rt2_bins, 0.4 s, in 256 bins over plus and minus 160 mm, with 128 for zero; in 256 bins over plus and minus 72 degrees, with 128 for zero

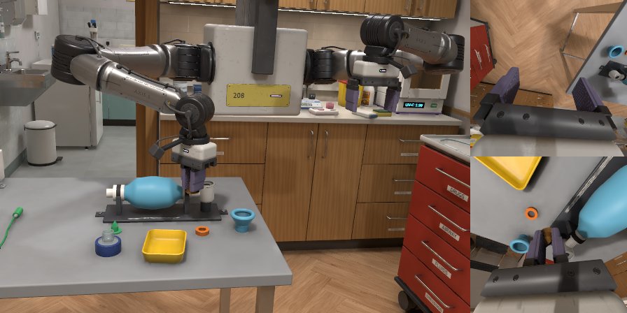R 453 -266 109, -1 0 -100, -80 -61 1, 15. L 479 155 301, 0 0 -100, 0 -100 0, 94. Base. Camera 1420 -442 474, -92 26 -29, 26 97 6

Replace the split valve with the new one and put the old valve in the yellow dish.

0 185 89 108 128 127 127 254 128 128 128 128 128 128 0 128 128 128
